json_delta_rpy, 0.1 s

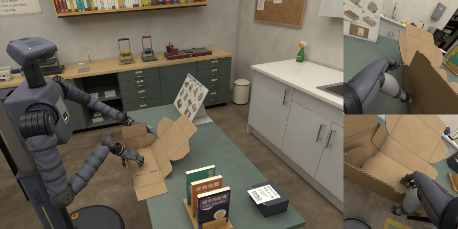R 399 -49 818, -2 12 -99, 100 0 -2, 76, tips 15 1 124, 21 91 126, 4 94 123, -12 86 122, -28 88 109. L 516 135 863, 14 -84 -52, -99 -12 -6, 96, tips 14 9 124, 21 -102 125, 4 -102 125, -12 -102 122, -28 -101 104. Base. Camera 390 -1094 1664, 21 86 -47, 96 -27 -6

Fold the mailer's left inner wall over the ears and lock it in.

{"right": {"grip": 0.77}, "left": {"position": {"x": 3.2, "y": -0.4, "z": -2.8}, "rotation": {"roll": 2.0, "pitch": 3.4, "yaw": -0.5}, "grip": 0.98, "index": {"index_x": 0.1, "index_y": -2.0, "index_z": 0.0}, "middle": {"middle_x": 0.0, "middle_y": -1.1, "middle_z": 0.0}, "ring": {"ring_x": 0.0, "ring_y": -1.4, "ring_z": 0.1}}}
